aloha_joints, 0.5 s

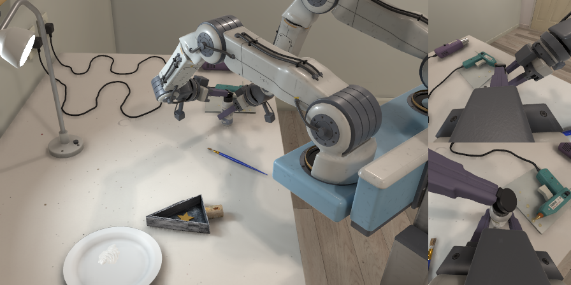R joints -19 64 102 14 -31 -4, 844 -26 36, 70 10 -71, 14 -99 0, 37. L joints 3 75 66 76 70 -138, 839 -6 118, 9 -91 -41, -100 -9 0, 0. Torso joints 822. Camera -142 832 824, 64 -52 -57, -63 -78 1
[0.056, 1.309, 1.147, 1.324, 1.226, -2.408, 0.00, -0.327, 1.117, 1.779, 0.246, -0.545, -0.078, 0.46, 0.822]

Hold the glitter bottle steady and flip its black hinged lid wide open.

[-0.013, 1.288, 1.187, 1.381, 1.180, -2.417, 0.00, -0.329, 1.122, 1.779, 0.249, -0.548, -0.081, 0.00, 0.822]
